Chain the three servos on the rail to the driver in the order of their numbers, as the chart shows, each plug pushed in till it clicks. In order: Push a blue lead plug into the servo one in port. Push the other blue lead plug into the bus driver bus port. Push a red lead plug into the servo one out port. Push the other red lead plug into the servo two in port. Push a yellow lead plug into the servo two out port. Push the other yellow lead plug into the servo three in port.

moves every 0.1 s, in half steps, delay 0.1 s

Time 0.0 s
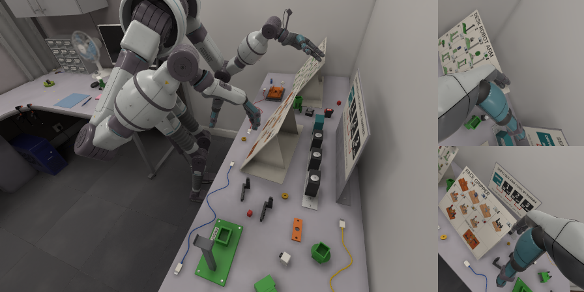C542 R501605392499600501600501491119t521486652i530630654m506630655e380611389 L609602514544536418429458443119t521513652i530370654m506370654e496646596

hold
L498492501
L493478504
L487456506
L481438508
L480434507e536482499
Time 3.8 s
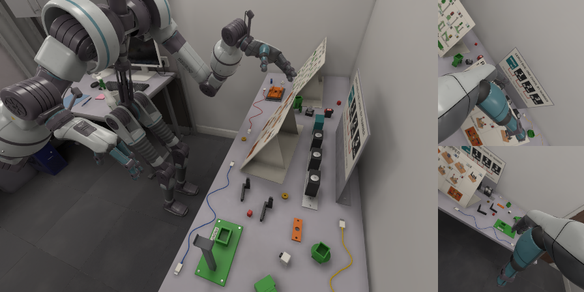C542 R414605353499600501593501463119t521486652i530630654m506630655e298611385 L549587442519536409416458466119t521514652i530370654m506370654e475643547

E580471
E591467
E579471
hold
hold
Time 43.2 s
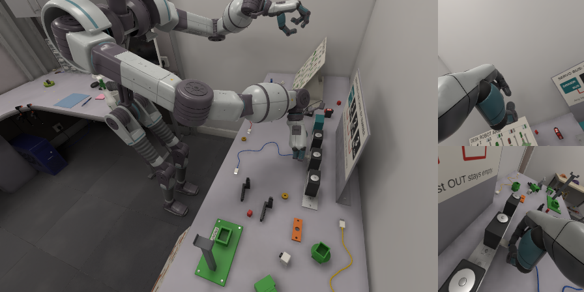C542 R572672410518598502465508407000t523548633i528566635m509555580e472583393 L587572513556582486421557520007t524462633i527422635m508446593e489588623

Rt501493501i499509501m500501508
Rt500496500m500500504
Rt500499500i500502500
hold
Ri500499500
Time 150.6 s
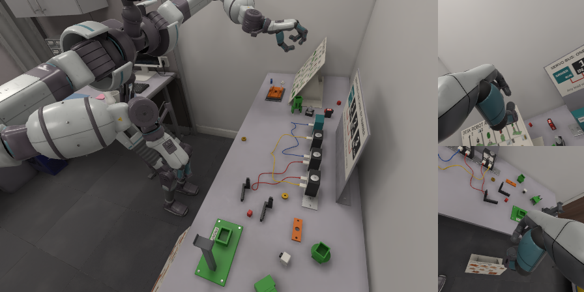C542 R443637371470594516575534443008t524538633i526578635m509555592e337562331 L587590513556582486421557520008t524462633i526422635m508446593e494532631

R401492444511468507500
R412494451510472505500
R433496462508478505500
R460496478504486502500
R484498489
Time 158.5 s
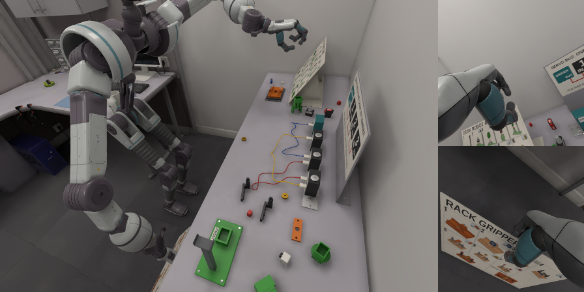C542 R399810359463591516585540466016t522538653i530574654m506573654e373639355 L587590513556582486421557520008t524462633i526422635m508446593e494532631

Rt500504500i500496500m500495500
Rt500504500i500495500m500500499
Rt500504500i500495500
Rt500504500i500495500m500503500
Rt500504501i500501500
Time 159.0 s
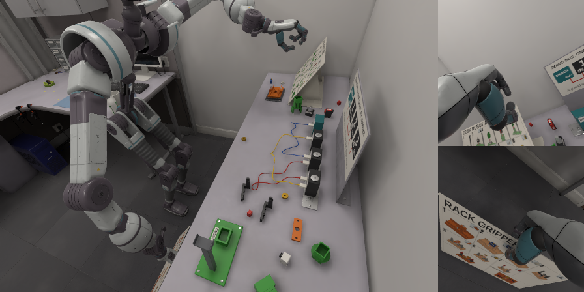C542 R399810359463591516585540466007t521543653i530568655m506571654e373639355 L587590513556582486421557520008t524462633i526422635m508446593e494532631

Rt500504500
Rt500505500i500502500
Rt500506500
Rt501511497i500490497m500496499
Rt502522491i499482493m500492497
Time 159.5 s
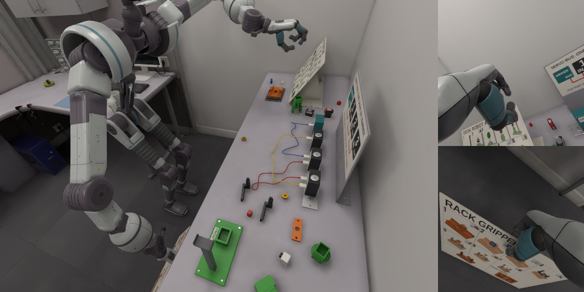C542 R399810359463591516585540466002t522550654i530571655m506573655e373639355 L587590513556582486421557520008t524462633i526422635m508446593e494532631

Rt504532483i499474488m500488494
Rt504531484m500491495
Rt504532484i500474488m501490495
R502494499i500475489m501490496
R502484499
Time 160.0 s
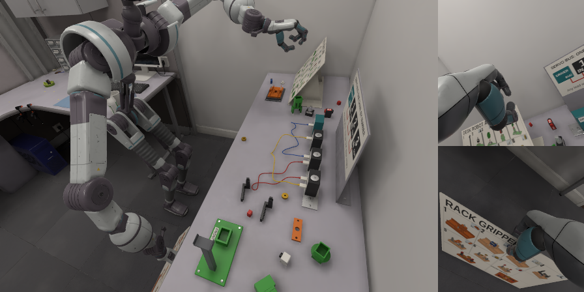C542 R399810359463591516585540466000t521552652i528568655m506569653e373639355 L587590513556582486421557520008t524462633i526422635m508446593e494532631

R502466499t505532485i500475489
R499446498e507446458
R505416497e506420439
R507384496e502392425
R507360496e492372420
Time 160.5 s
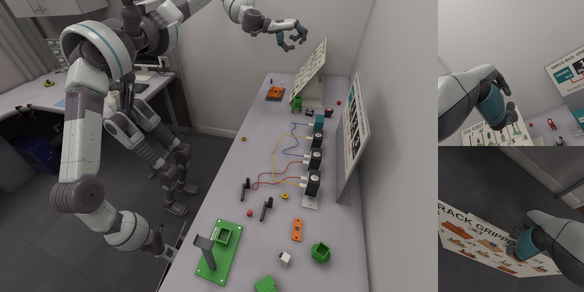C542 R400797359463592515585540465000t522551653i530567655m506569654e373629347 L587590513556582486421557520008t524462633i526422635m508446593e494531630

R507350496e486368429
R508352497e479370440
R510352496e464378454
R510352496e445380466
R510352496e423388480
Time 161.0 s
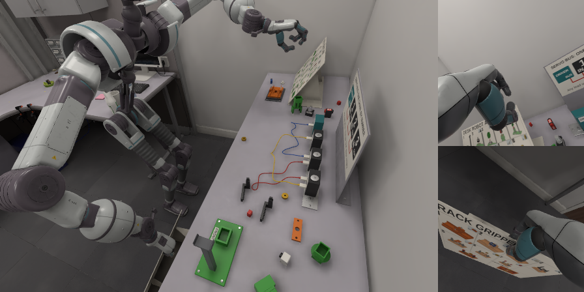C542 R402761358463592514585540465000t522551653i530567655m506569654e367598331 L587590513556582486421557520008t524462633i526422635m508446593e494532630

R508352497
R510352496501500502500
R510352496
R512352497
R511352495
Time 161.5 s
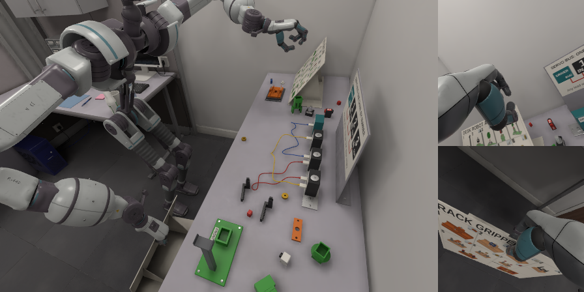C542 R404724357463592514585540465000t522551653i530567655m506569654e344571329 L587590513556582486421557520008t524462633i526422635m508446593e494532631

R511352495
R511352495e401444546
R512352497
R513352499
R513354499
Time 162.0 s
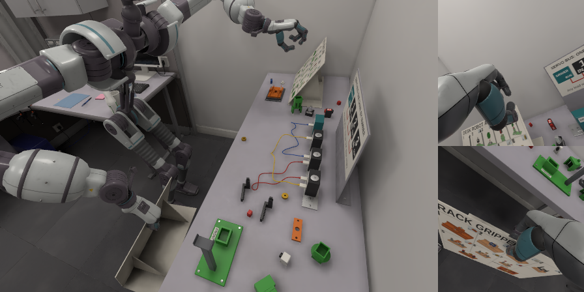C542 R407687356463592515585540466000t522551653i530567655m506569654e319555340 L587590513556582486421557520008t524462633i526422635m508446593e494531631

R519354500e440470543
R520352502e452480540
R521352503e462486533
R524352504e473488524
R528354506e484498515
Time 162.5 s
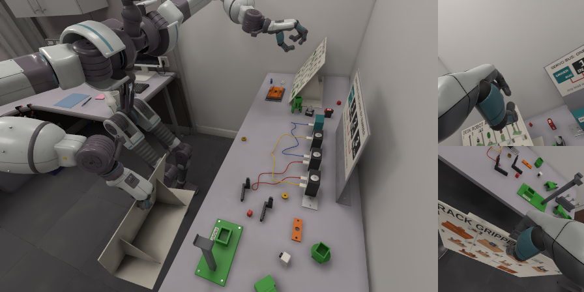C542 R411650357463592515585540466000t522550653i530567655m506569654e303547351 L587590513556582486421557520008t524462633i526422635m508446593e494532631

R528354506e493504507
R532354510e506510494
R540356515e526516477
R554366525e554520454
R573378537502502503500e593522430
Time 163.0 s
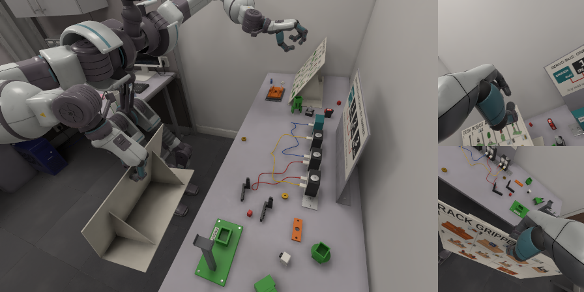C542 R419615361463592514585540467000t522550653i530567655m506569654e301548352 L587590513556582486421557520008t524462633i526422635m508446593e494532630

R592402548503502505500e630528411
R605430557e659532407
R612452562502500506500
R617472568502500506500
R621486575503500505500
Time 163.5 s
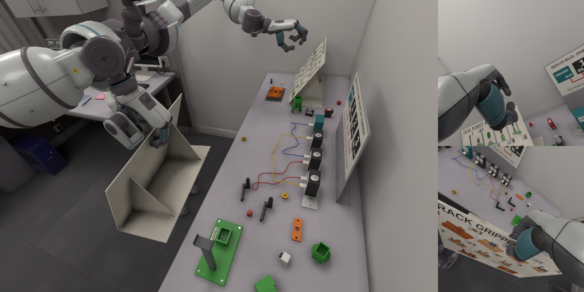C542 R441595374460590515584543467000t522550653i530567655m506569654e331554334 L587590513556582486421557520008t524462633i526422635m508446593e494531630

R626494579503500505500e704520456
R628494580503502505500e703514473
R628496580502500506500e699508490
R625498582503500505500
R625496582502500503500
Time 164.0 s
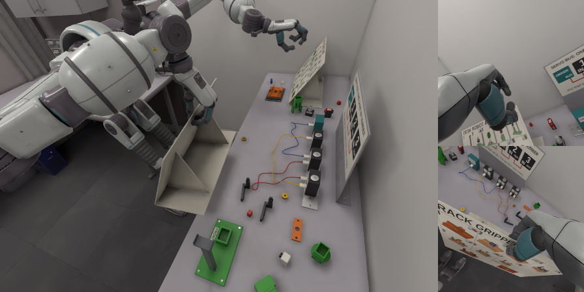C542 R472594393456588517582548467000t522550653i530567655m506569654e381559324 L587590513556582486421557520008t524462633i526422635m508446593e494531630

R624496580502500503500
R626496579502500503500e662500542
R626496579502500503500e655494554
R626496579501500502500e644494560
R624496580501500502500e634486567
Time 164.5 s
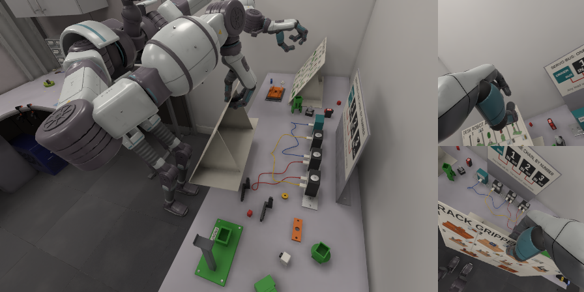C542 R503593414452586519580552468000t522550653i530567655m506569654e423560333 L587590513556582486421557520008t524462633i526422635m508446593e494531630

R624498580502500503500e623464571
R625496577502500503500e615460577
R625504575e609478583
R622512570501502502500e602496587
R601524552e579506573
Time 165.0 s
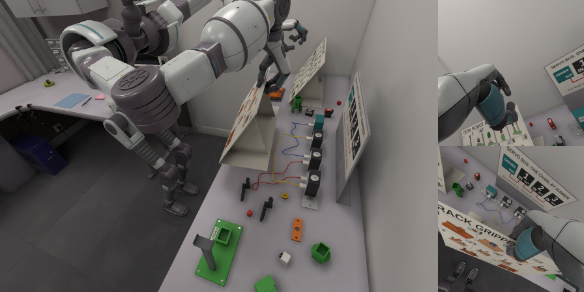C542 R534594434448583520577555469000t521550653i530567655m506569654e455554352 L587590513556582486421557520008t524462633i526422635m508446593e494531630

R577536532502500499500e551514551
R551550510502500499500e527522528
R536556496
R524562489
R521560489
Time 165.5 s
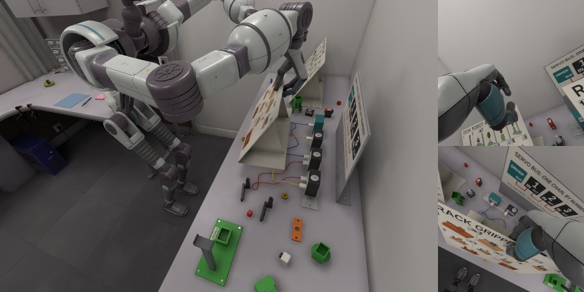C542 R550605440447582520576557469000t521550653i530566655m506569654e469558365 L587590513556582486421557520008t524462633i526422635m508446593e494532630

R516550492
R510534494
R505514497
hold
hold
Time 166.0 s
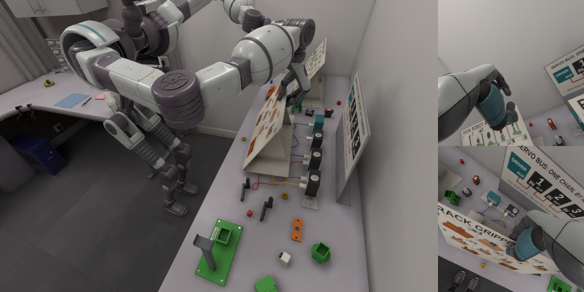C542 R553614439448583521577556469000t521550653i530566655m506569654e469563366 L587590513556582486421557520008t524462633i526422635m508446593e494532631

hold
hold
R500502500
R500506500
R499510498
R499510498
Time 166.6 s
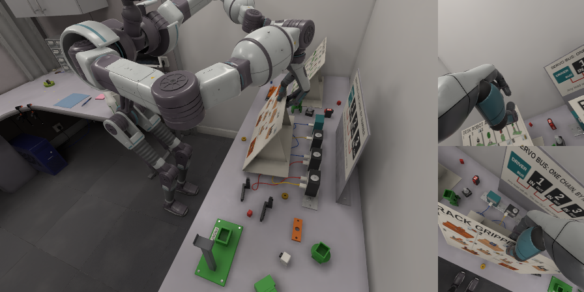C542 R553615438448583521577556469000t521550653i530566655m506569654e469564366 L587590513556582486421557520008t524462633i526422635m508446593e494532631

R500510500
R501510502
R500510500
R500510500
R500510500e500498500
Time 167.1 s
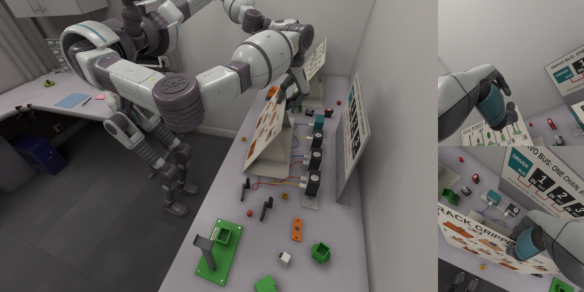C542 R553618438448583521577556469000t521550653i530566655m506569654e469565366 L587590513556582486421557520008t524462633i526422635m508446593e494532631

R500510500
R502510499
R501512497
R500496500t506534484m501490495
R499490498
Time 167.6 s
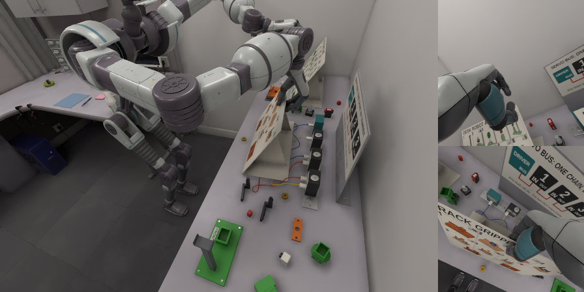C542 R553620439448583521577556469000t522550653i530566655m506568653e469566366 L587590513556582486421557520008t524462633i526422635m508446593e494531631

hold
hold
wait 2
R500500500t502518493i499488495m500495497
Rt500499500i500499500m500499500
Ri500501500m500501500
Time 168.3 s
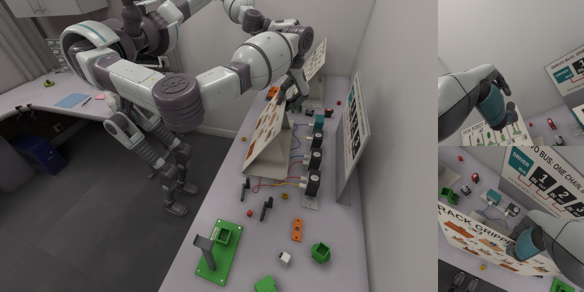C542 R553619438448583521577556469000t522550653i530567655m506569653e469565365 L587590513556582486421557520008t524462633i526422635m508446593e494531631

hold
Rt500501500i500501500m500501500
Rt500500499m500501500
Rt500496499i500505499m500505500
Rt500490499i500511499m500509500
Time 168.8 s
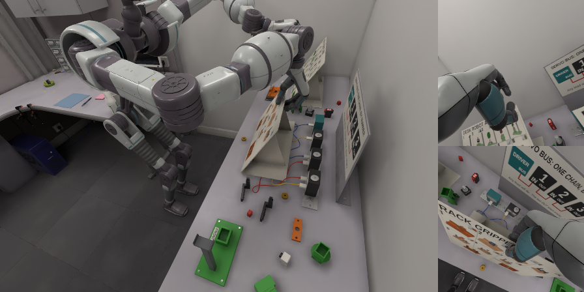C542 R553619438448583521577556469003t522547653i530569655m506571654e469566365 L587590513556582486421557520008t524462633i526422635m508446593e494531631

Rt500487500i500512499m500510500
Rt500492501i500507501m500506501
Rt500497501
Ri499499500m500499500
R503496498t500497500i499503500m500503500
R508486497t500493500i500507500m500507500
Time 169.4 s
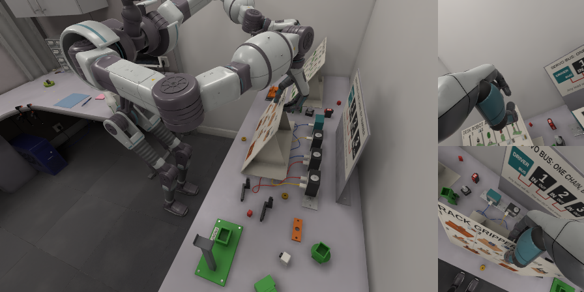C542 R553619438448583521577556469024t522536653i530580655m506580654e469566365 L587590513556582486421557520008t524462633i526422635m508446593e494531630

R517472494t500490500i500511500m500511500
R525458491t500491500i500509500m500509500
R532448487
R532444487
R527452487
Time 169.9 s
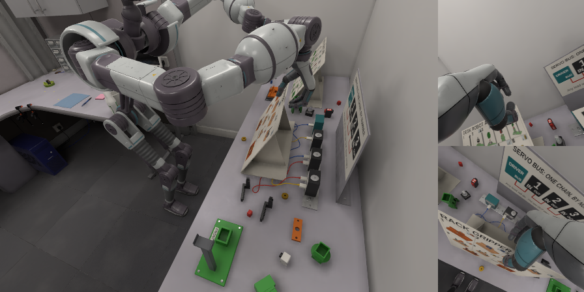C542 R558611436448583521577556469046t522525653i530591655m506591654e471562368 L587590513556582486421557520008t524462633i526422635m508446593e494531630

R521464492e510474512
R513478494
hold
hold
R500500500
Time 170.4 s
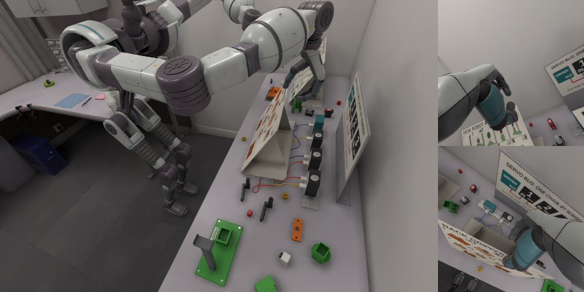C542 R562603435448583521577556469047t521525653i530592655m506592654e473557371 L587590513556582486421557520008t524462633i526422635m508446593e494531630

hold
R498498497499500498500t500504500i500497500m500498500
R490494485497500495500t500507500i500494500m500495500
R480486465494502487500t500510500i500491500m500492500
R466474434489502476500t500511500i500489500m500490500
R452466412485504469500t500504500i500494500m500494500e417480413
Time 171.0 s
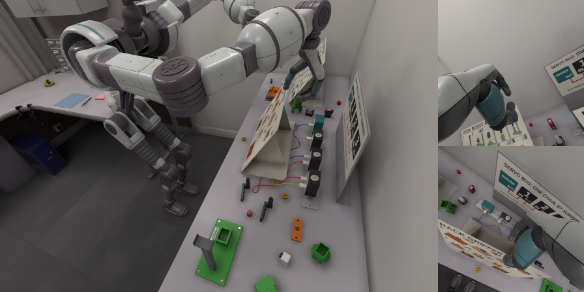C542 R561602432451585519579552468036t522531653i530586655m506587654e470556367 L587591513556582486421557520008t524462633i526422635m508446593e494531631

R444462403483504466500t500503500i500495500m500495500e401478407
R442462404483504466500t500502499i500497499m500499500e395482413
R445464405483504466500t501512496i500490497m500496498e392490419
R447462406483504466500t500502500i500499500m500498500e390492427
R445468405484504467500t500505499i500496499m500498499e387496434
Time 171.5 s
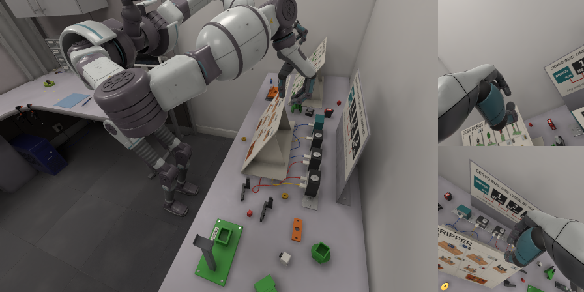C542 R550593408479598507589522459018t522539652i530576654m506580654e446552345 L587590513556582486421558520008t524462633i526422635m508446593e494531631

R444464403484504467500t501511497i500493498m500496499
R444468403483504466500t499497501i500503501m500499501
R445468405483504466500t499494502
R445468405483504466500e376508460
R446468404483504466500e373508467
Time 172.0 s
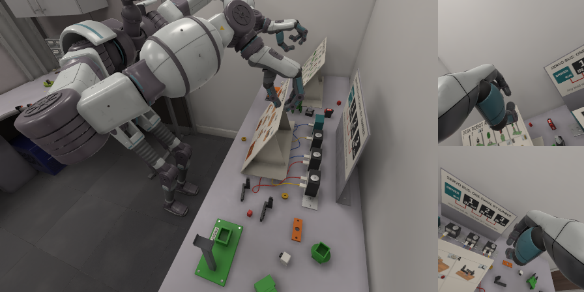C542 R537585384509599493589489456013t522542652i530575654m506577654e417553330 L587590513556582486421557520008t524462633i526422635m508446593e494531631

R446468404483504466500e370510473
R445470405483504466500e370516481
R444470403483504466500e370514490
R447474405484504467500
R459476424486502474500
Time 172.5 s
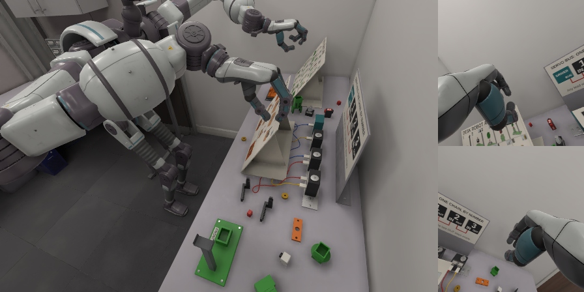C542 R525577359537590478579457456018t521539653i530578655m506577655e384556324 L587591513556582486421557520008t524462633i526422635m508446593e494532631

R471486447490502480500
R487494473
hold
R502500499499500498500
hold
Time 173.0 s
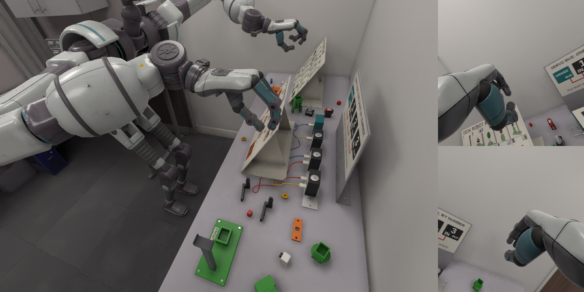C542 R519573347550582472571443459019t521539653i530578655m506577655e369558324 L587590513556582486421557520008t524462633i526422635m508446593e494531631

hold
hold
hold
hold
hold
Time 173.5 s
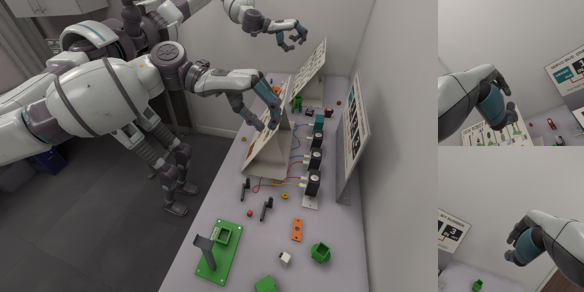C542 R519573347550582471571442459019t521539653i530578655m506577655e368558324 L587590513556582486421557520008t524462633i526422635m508446593e494531630

hold
hold
hold
hold
hold
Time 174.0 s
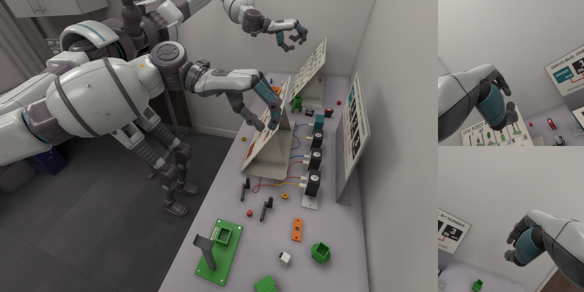C542 R519573347550582471571442459019t521539653i530578655m506577655e369558324 L587590513556582486421557520008t524462633i526422635m508446593e494531630

done
